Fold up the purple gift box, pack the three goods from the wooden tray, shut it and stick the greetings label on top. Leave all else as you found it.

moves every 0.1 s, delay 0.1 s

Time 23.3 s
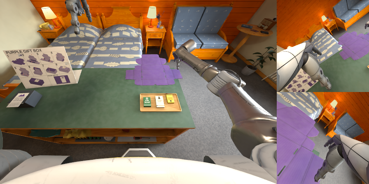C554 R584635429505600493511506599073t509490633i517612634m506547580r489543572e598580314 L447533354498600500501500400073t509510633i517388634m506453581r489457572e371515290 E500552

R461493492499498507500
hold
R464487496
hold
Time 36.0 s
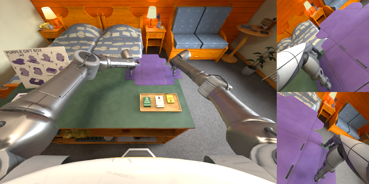C554 R582653427498599489519511598073t509490633i516612634m506547580r489543572e590588314 L481653425499599488493488401073t509510633i517389634m506453580r489457572e439564327 E500552

Ri500489503 Li500504501
Ri500489503 Li500506502
Ri500489502 Li500507502
R445485494 L526508466i501508502
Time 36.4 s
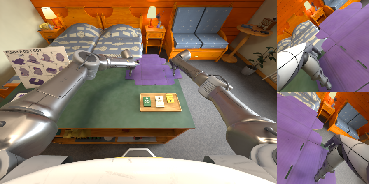C554 R582653427498599490519510598071t509490633i516609635m506547580r489543572e590588314 L481653425499599488493488401073t509510633i516389634m506453580r489457572e439564326 E500552

R443485492 L529509464i501509502
R442486491502489504500 L531509463
R442486492502489504500i501489503 L532509463495501497500i501508502
R444487490 L528509464496500497500i501508502
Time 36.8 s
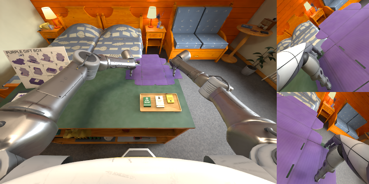C554 R581653426499600490520510598071t509490633i515608635m506547580r489543572e591589313 L483653425498599489493489401071t509510633i516393635m506453580r489457572e439564327 E500552

R448488487i503490502 L521509463496499496500i502508502e522514497
R452490485501489504500i503491502 L513509462496498496500i502508502
R454491483i503492502 L508508462
R455492483500490503500i504492502 L503508464495497497500
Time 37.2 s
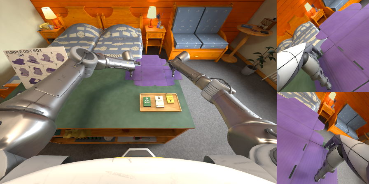C554 R579653423499600491519509598070t509490633i515607635m506547580r489543572e594591310 L483653422498600491493490401069t509510633i517396636m506453580r489457572e436560327 E500552

R455492484 L500508468496497497500
R456493486499491503500 L497508472496497498500i500504501
R458494488499491503500i503491502 L494507475e511514499
R459495490499491503500i503492502 L493507477496498499500i500503500
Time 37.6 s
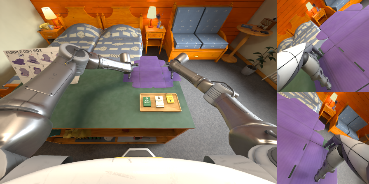C554 R574653419500600491516508598070t509490633i516606636m506547580r489543572e597594307 L478653417498600491495491401068t509510633i517398637m506453580r489457572e428558327 E500552

R461495491499491503500 L491506480497498499500i499503500
R463496492 L491506482i499502500
R465496492 L492506484497498499500i498501500
R470496493499493503500i503495501 L496506486
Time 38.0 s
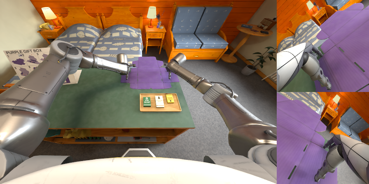C554 R568653417500600491512509599069t509490633i516604636m506547580r489543572e597595307 L473653414499600490496490401069t509510633i518397636m506453580r489457572e422555326 E500552

L500506488498498500500
Ri503496501 L502506489
hold
hold
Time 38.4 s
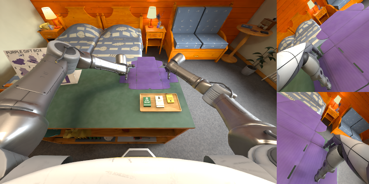C554 R566653417499600491511509599069t509490633i516603636m506547580r489543572e596595307 L472653414499600490497490401069t509510633i516396636m506453580r489457572e421555326 E500552

hold
Ri503497501
hold
R478497495
Ri503498501
Li500503501
Ri503499500
Ri503500500
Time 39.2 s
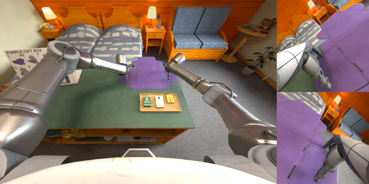C554 R567653417499600491511509599069t509490633i517603637m506547580r489543572e597595307 L472653414500600490497490401070t509510633i516395636m506453580r489457572e421555326 E500552

Li501502500
Ri503501500
Li501501500
hold
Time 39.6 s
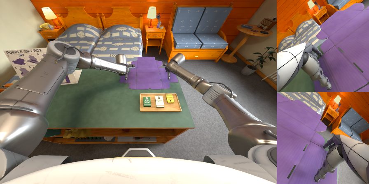C554 R567653417499600491511509599069t509490633i517604636m506547580r489543572e597595308 L472653414499600490497490401070t509510633i517395636m506453580r489457572e421555326 E500552

Ri502501500
Li500502501
Ri502500500 Li500503501
hold
Li501502500
Li501501500
L501505491
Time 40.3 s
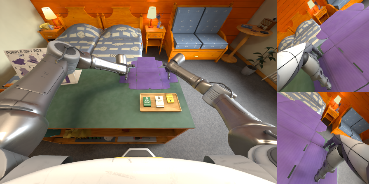C554 R567653417499600491511509599069t509490633i517604636m506547580r489543572e596595308 L472653414499600490497490401070t509510633i516395636m506453580r489457572e421555326 E500552

Ri502499501
hold
Ri503498501
R479497496i503499500
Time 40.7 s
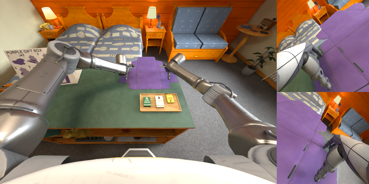C554 R567653417499600491511509599069t509490633i516604637m506547580r489543572e597595308 L472653414499600490497490401070t509510633i517395636m506453580r489457572e421555326 E500552

Li500502500
Ri502500500
R478497495
Li500503501
Li500504501
hold
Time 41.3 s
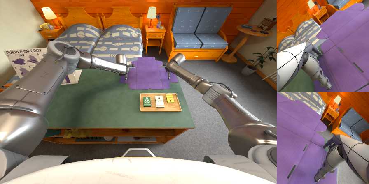C554 R567653417499600491511509599069t509490633i517604636m506547580r489543572e597595307 L472653414499599490497490401070t509510633i517395636m506453580r489457572e421555326 E500552

Li500505501
Ri501499500
hold
hold
Li500505501
Ri501498501
Ri501497501 Li499506501
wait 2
Li500505501
hold
Ri501497501
hold
Li501504501
hold
Ri501498500
Ri501499500 Li500503500
R479497495 L502506491
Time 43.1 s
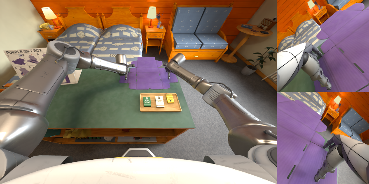C554 R567653417499600491511509599069t509490633i517603636m506547580r489543572e597595307 L472653414499600490497490401069t509510633i517397637m506453580r489457572e421555326 E500552

Li500502500
hold
Li500502501
R479497495499496501500
hold
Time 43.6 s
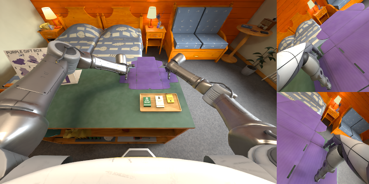C554 R567653417499600491510509599069t509490633i517604636m506547580r489543572e597595307 L472653414499600490497490401068t509510633i517398636m506453580r489457572e421555326 E500552

Li500501500
hold
Ri501497501 Li500499500
R477497495 L499506489i500499500
R473497495499494502500i500497501 L495505489i500498499
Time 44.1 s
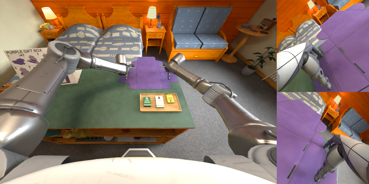C554 R567653417500600491511509599069t509490633i517604636m506547580r489543572e596595308 L472653414499600490497490401068t509510633i517398637m506453580r489457572e421555326 E500552

R467497495 L489505488498498500500i499498499
R461497495500492502500i502498500 L482505488i499499499
R454497494500491502500i504498500 L473504487498497501500i499500500e504514500
R447496494499491503500i504498501 L468504486e500512499
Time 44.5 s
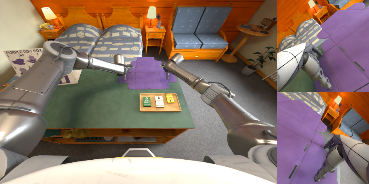C554 R563653417500600491510509599069t509490633i514605636m506547580r489543572e594595308 L467653413500600490498490400070t509510633i517394636m506453580r489457572e416555325 E500552

R442495495499490503500 L463504485498497500500i499502501e495512498
R439495496499489502500i505496502 L460504486i499503501e493512497
R439495495499489502500 L459504486499497501500i499504501e494510497
R440495493499490502500 L459504486
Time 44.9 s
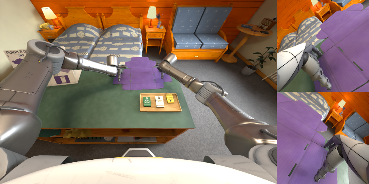C554 R549653417500600491503509600070t509490633i516606636m506547580r489543572e588596311 L454653409501599490501490401070t509510633i516394636m506453580r489457572e406552322 E500552

R440494492500490503500i504496501 L460504486498497501500i500502500
R439494491500489503500 L460504486i500501500
R439494490500489503500i503497501 L461504486498497501500i500499500
R441494489499489502500 L461505485e500508500
